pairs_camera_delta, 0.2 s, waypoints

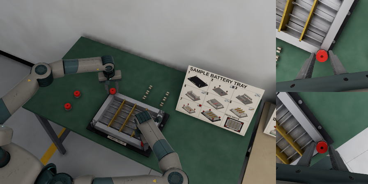R 33 275 1483, 3 57 82, 30 78 -56, 47. L -156 -7 1692, 3 58 82, -99 12 -4, 47. Base. Camera 1455, -3 -58 -81

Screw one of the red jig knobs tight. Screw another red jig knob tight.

R: position x=+1 y=+0 z=+0 rotation rx=+0.4 ry=+8.0 rz=+11.3 grip=-18 | L: position x=+0 y=+0 z=+0 rotation rx=+0.4 ry=+8.0 rz=+11.3 grip=-13 | base forward=+0 left=+0 turn_left=+0.0
